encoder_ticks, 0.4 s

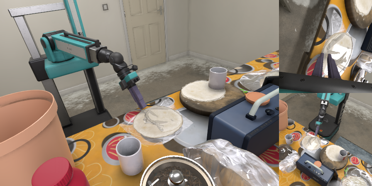R joints -24 82 38 -8 -47 -77, 708 263 779, 57 14 -81, 78 20 59, 14. Torso joints 552. Camera 1330 -21 1246, -79 35 -50, 47 87 -12
1775,2984,38,1958,1514,1176,14,552

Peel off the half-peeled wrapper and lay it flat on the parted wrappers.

1774,3017,32,1961,1481,1171,14,552
